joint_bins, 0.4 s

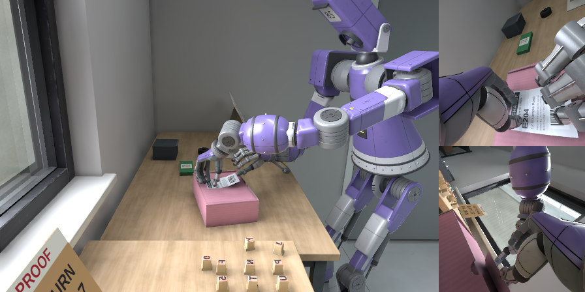R joints 24 23 -36 109 -66 -18 57, 517 -33 133, 88 7 -46, 35 55 76, 44, tips 15 17 124, 21 76 125, 4 76 125, -12 76 121. L joints 90 8 -75 47 88 -52 -39, 617 -47 95, 2 0 -100, -38 92 -1, 23, tips 15 -28 124, 21 -65 125, 4 -66 125, -12 -66 121. Torso joints 470. Base. Camera 945 968 569, -32 -90 -31, -95 33 2

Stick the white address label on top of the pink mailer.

117 165 139 172 188 90 119 192 128 120 128 128 136 128 128 136 128 128 137 128 128 128 128 129 128 128 128 76 128 128 128 127 127 128 128 128 128 128 128 128 128 128 128 128
